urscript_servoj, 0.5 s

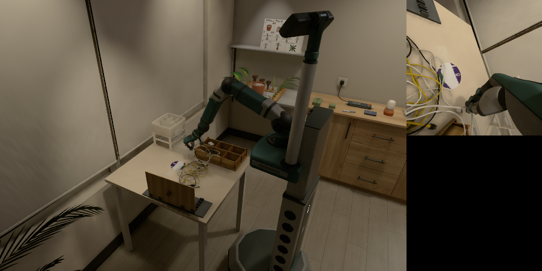R joints 1 62 94 -13 -33, 667 -15 111, 8 -33 -94, 90 43 -8, 0, tips 14 41 125, 23 47 124, 5 49 126. Torso joints 757. Base. Camera -329 1239 1151, 50 -70 -51, -82 -58 0
servoj([0.0154, 1.0751, 1.6453, -0.2288, -0.5846])
rq_move(255)
set_thumb([0.014, 0.041, 0.125])
set_index([0.023, 0.047, 0.124])
set_middle([0.005, 0.049, 0.126])
set_torso([0.757])
set_base([0.000, 0.000, 0.0000])

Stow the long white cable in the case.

servoj([0.1588, 1.0632, 1.6558, -0.2465, -0.3500])
set_thumb([0.017, 0.062, 0.118])
set_index([0.021, 0.043, 0.122])
set_middle([0.005, 0.039, 0.121])
set_base([0.000, 0.000, -0.0002])
